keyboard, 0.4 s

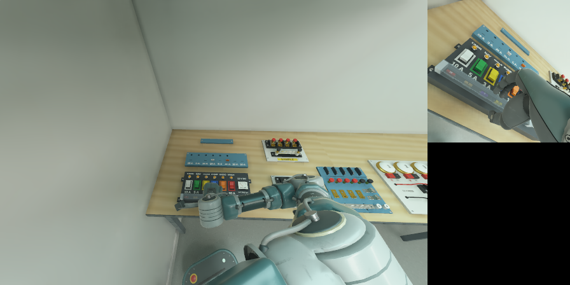R -22 649 230, 0 100 0, 3 0 100, 33, tips 15 23 125, 23 71 125, 6 71 125, -10 41 65, -21 39 59. Base. Camera 730, 0 75 66, 100 0 0

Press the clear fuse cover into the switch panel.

> d1 f17 s3 ring 0 -1 1
